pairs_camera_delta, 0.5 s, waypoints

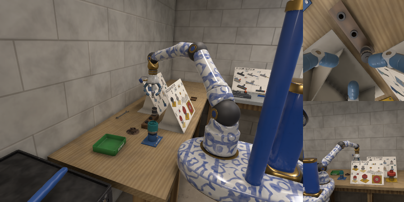R 6 -32 1202, -2 95 31, -4 -31 95, 48, tips 0 -32 133, 28 16 133, -28 16 133. Base. Camera 1416, 3 -95 -32

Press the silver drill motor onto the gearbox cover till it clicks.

position x=+16 y=+53 z=+71 rotation rx=+1.0 ry=-13.8 rz=-4.6 grip=+1 thumb thumb_x=+0 thumb_y=+0 thumb_z=+0 index index_x=+0 index_y=+0 index_z=+0 middle middle_x=+0 middle_y=+0 middle_z=-1
